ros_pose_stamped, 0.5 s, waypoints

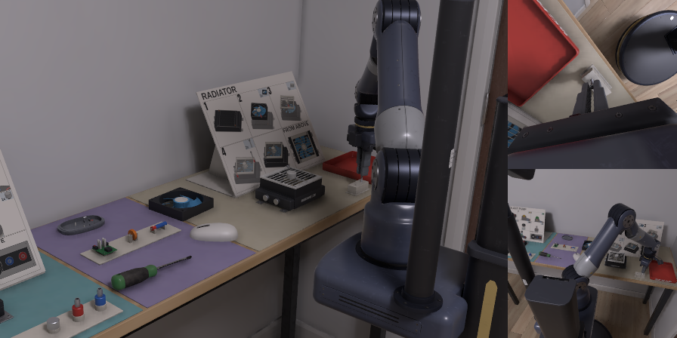R 349 -394 58, 0 1 -100, -90 44 1, 8. Base. Camera -452 1210 692, 56 -76 -34, -80 -60 3
pose: {position: {x: 0.3494, y: -0.3941, z: 0.0583}, orientation: {x: -0.529, y: 0.849, z: 0.004, w: 0.001}}
gripper: {position: 0.0080}
base: {forward: 0.0000, left: 0.0000, turn_left: 0.000}

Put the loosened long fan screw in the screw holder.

pose: {position: {x: 0.3497, y: -0.3940, z: 0.0456}, orientation: {x: -0.529, y: 0.849, z: 0.003, w: 0.001}}
gripper: {position: 0.0000}
base: {forward: -0.0001, left: 0.0002, turn_left: 0.000}
